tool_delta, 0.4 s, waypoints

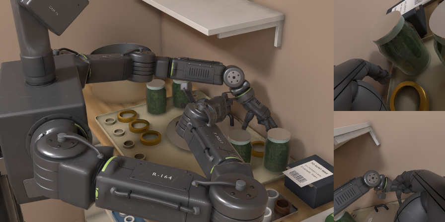R 78 549 1037, -32 34 88, 94 1 34, 81, tips 12 -19 99, 18 98 99, 4 98 100, -10 99 97, -23 94 81. L 265 765 1215, -1 100 0, -89 -1 46, 81, tips 13 7 104, 20 -86 105, 5 -86 106, -8 -34 56, -18 -33 50. Base. Camera 832, -2 49 87, 100 3 0

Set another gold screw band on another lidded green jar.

R500499500t500500500i500500500m500500500r500500500l499502498 L501486505501499502501t500500500i500500500m500500500r500500500l500500500 B500500500
